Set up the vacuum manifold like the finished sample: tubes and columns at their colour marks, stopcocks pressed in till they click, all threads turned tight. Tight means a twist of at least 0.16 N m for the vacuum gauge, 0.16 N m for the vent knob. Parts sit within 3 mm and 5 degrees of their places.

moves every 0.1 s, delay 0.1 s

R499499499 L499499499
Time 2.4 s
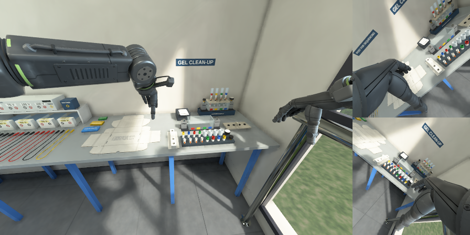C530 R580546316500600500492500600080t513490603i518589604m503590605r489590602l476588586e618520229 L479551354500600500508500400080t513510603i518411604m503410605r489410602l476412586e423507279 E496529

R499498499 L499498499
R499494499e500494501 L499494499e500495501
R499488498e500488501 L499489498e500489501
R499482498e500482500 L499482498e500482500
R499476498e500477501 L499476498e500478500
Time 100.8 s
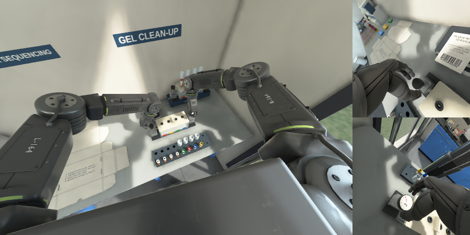C556 R526648362492596526527527408048t513509604i520570606m506570605r491533556l482532550e561561323 L463648338527596504595473516035t513485605i520437605m506436605r492466555l482467550e425564295 E486556

hold
L499499499
hold
hold
R500502499t500502500m500499500 L500503499t500496499i500501500m500501500e504500501
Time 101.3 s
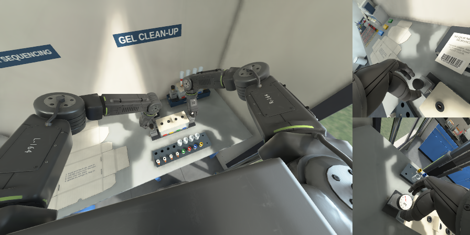C556 R526648362492596526527527408048t513509604i520570606m506570605r491533556l482532550e561561323 L462648338527596504595473516035t513485605i520437605m506436605r492466555l482467550e424564295 E486556

R500506499t500507500i500498500m500497500r500500499l500501499 L500506499t500491498i500504499m500503499r500500499l500500499e506500502
R500508499t500502500m500498500r500501500 L500508499t500497500i500501500m500501500r500501500l500501500e507500502
R500509499t500503500 L499509498t500494499i500502499m500502499r500500499l500500499e507501502
R500509499t500498500i500498500m500499500l501500501 L499509498t500504501i500500501m500501501r500500501l500500501e506503501
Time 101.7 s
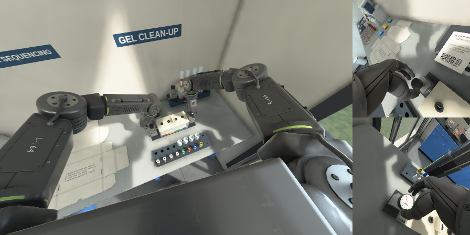C556 R526650362492596526527527408042t513513604i520569606m506568605r491534555l482533550e560562323 L462650338527596504595473516027t513479604i520439605m506438605r492466555l482467549e426564295 E486556

R500509499i500499500 L499509498e506505501
Rr500499500 L500506499
hold
L499501499
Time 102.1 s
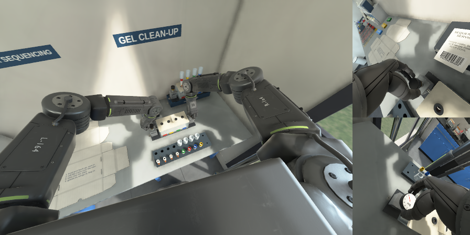C556 R526654362492596526527527408043t513511604i520567606m505567605r492534556l482533550e558565323 L462654338527596504595473516031t513482605i520439606m506439606r492466556l482467550e427565295 E486556

R500499498
hold
hold
Rt500505500i500495500m500495500 L499499498501500500500t500494500i500507500m500506500
R499499498501501499500 L499499498501501500500
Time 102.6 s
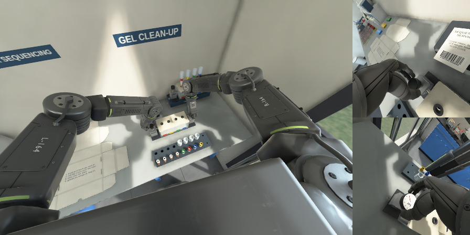C556 R526654362492596526527527408043t513511604i520567606m505567605r492533556l482533550e558565323 L462654338527596504595473516031t513483605i520439606m506439606r492466556l482467550e427565295 E486556

R499499498501502499500t500501500i500495500m500495500 L499499498501502500500t500494500i500508500m500506500
R499499498500504500500t500499500i500494500 L499499499500504500500t500497499i500503499m500501499
R499499498500513500500t500501500i500498500m500499500 L500499499500514500500t500492498i500505498m500503498r500500499l500500499
R498499498500526500500t500508499i500497499m500498499r500500499l500500499 L500499500500526500500t500487497i499506498m500505498r500500497l500500498
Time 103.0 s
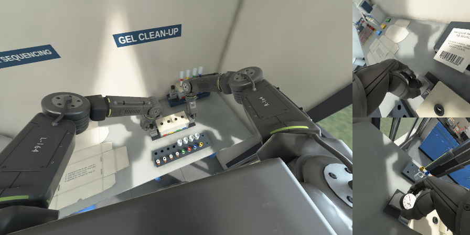C556 R526654362493596527524528407038t513511605i520562606m506563605r492533556l482533550e559565323 L462654338527596504595473513025t513481605i520444606m506443606r492466556l482467550e427564295 E486556

R497499499501543500500t501513499i499496499m500496499r500500497l500500498e506504498 L500499501500542500500t500485496i499508498l501500498e492491499
R496499499501556500500t501514498i499495499m499494498 L500499501500556500500m499506498l501500498
R496499499501564501500t501512498i499494499l501500498e516500498 L501499501500564500500r500500498l501499498e477500492
R496499499500567501500t501512498i499492499m499492498r500500498l501500498e520498497 L501499501500567500500r500500498
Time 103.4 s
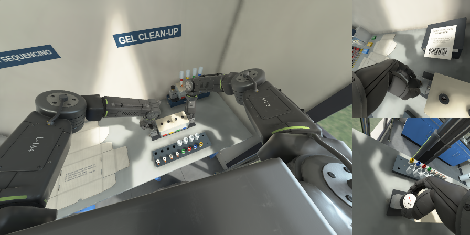C556 R525654362508596527475528407035t513514605i520562606m505563605r492533553l482533549e563566322 L462654338525596490589473464023t513480605i520444606m505444605r492466553l482467548e422562294 E486556

R496499500500568501500r500500498e522495497 L501499501500568500500
R497499501500568500500r500500498l500500498e522492496 L502499501501569500500r500500498l500500498
R498499502501569500500 L503499500500569499500e480498491
R499499502501569500500i499494499m500494499r500500498l500500498e521489496 L503499499500568500500
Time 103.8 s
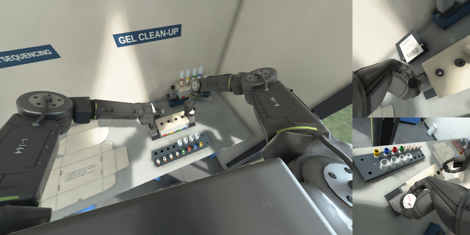C556 R525654362524596516421528446035t513514605i520561606m505562605r492533551l483533547e569564321 L462654338512596476544473414023t513479605i520444606m505444605r492466551l482466546e417561293 E486556

R500499502501569501500e520491495 L503499499500568500500r500500498l500500498e485504492
R501499502501568501500e518495495 L503499498500568500500
R502499502501567501500r500501498l500501498e511492497 L503499497500567499500e494505496
R502499501501566500500e509498497 L502499497500566499500
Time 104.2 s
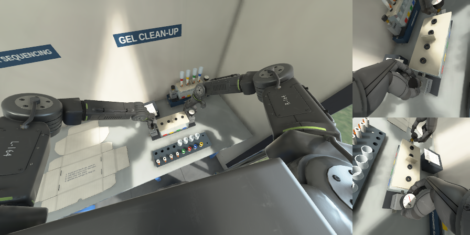C556 R525654363527596491409528531035t513514605i520562606m505563605r492533549l482533545e577559319 L463654338487596475458472414022t513479604i520444606m505444605r492466549l482466544e412560290 E486556

R502499501501567500500 L502499496500566499500i498509497r500499499l500499499
R503499501501568500500 L501498496500567500500
R503499501501569500500 L501498495500568499500
R504499500501569500500r500501499l500501499 L500498495499569499500e516522502
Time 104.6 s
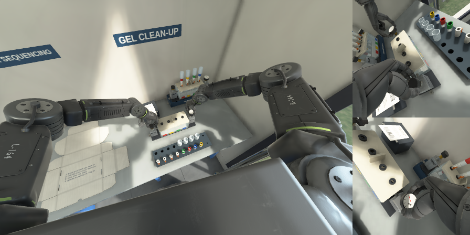C557 R525654363515596476450528582035t513515604i520562606m505563605r492534548l482534543e579559319 L463654338474596489413472460023t513479604i520444606m505444605r492466548l482465543e412565289 E486556

R504499499501569499500 L500499495499569499500t499488497m501506498r499499499e523516507
R504499498501569499500 L499498495499569500500e527510509
R504499497500569499500 L499498495499569500500e530505511
R503499497500569499500t500512498m500493498r499501500e478510505 L498498495500569501500e530501512
